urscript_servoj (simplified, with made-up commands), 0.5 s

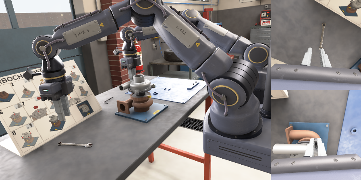R joints -16 62 36 57 133 -85 45, 545 68 136, 0 0 -100, 11 -99 0, 8. L joints -5 45 -63 66 26 75 -21, 509 480 138, 0 -1 -100, 43 -90 1, 22. Torso joints 517. Base. Camera -55 775 394, 61 -73 -32, -78 -61 -10
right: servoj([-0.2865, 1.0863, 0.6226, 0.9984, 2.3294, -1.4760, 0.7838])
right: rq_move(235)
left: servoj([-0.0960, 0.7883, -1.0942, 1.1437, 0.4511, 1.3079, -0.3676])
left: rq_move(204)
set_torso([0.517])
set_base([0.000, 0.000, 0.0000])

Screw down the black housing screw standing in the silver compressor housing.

right: servoj([-0.3390, 1.0253, 0.4585, 1.0398, 2.4666, -1.4073, 1.8181])
right: rq_move(224)
